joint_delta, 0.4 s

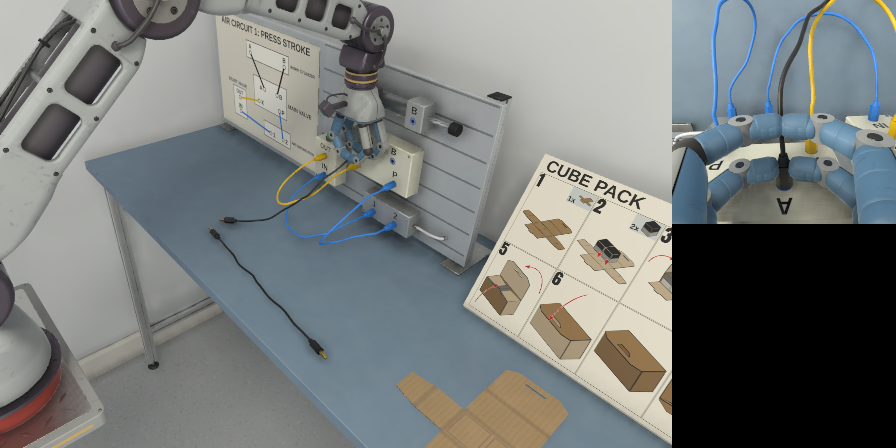R joints 2 39 71 0 69 -90, 975 -23 179, 2 -1 -100, 2 100 0, 0, tips 19 -7 131, 18 5 131, -18 11 129, -18 -12 129. Torso joints 334. Base. Camera 334 -640 635, 57 59 -57, 74 -67 5

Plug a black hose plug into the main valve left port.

R500498502500497500501t500523480i500469469m500470475r500531475 B500500500
